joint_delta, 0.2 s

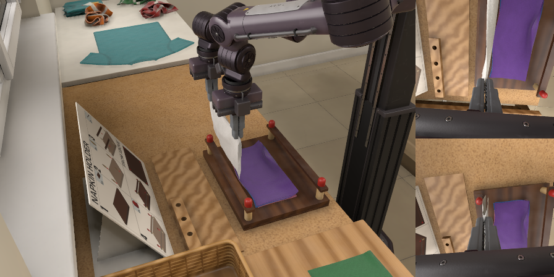R joints 6 -2 -25 102 4 -108 110, 438 -58 226, 0 0 -100, -100 -3 0, 2. L joints 82 38 -104 103 -73 -10 66, 432 147 229, 0 0 -100, -100 -3 0, 2. Torso joints 917. Base. Camera 702 940 814, -19 -79 -58, -96 27 -5

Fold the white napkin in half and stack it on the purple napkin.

R499499504500500501496498 L500495500497498500503498 B487526508
